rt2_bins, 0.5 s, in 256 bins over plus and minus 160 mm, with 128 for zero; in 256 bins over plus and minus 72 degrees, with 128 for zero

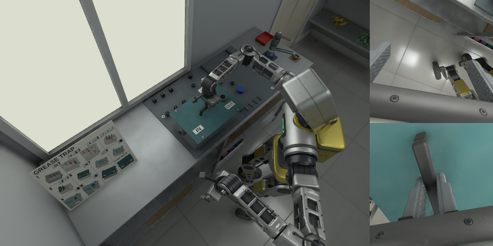R 453 -163 204, -6 -8 -99, 78 -62 0, 16. L 382 291 263, 24 -19 -95, -43 -90 7, 110. Base. Camera 458 564 1219, 9 -50 -86, -98 -19 1

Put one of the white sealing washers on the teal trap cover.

0 127 127 135 128 128 127 177 128 128 128 128 128 128 0 128 128 128
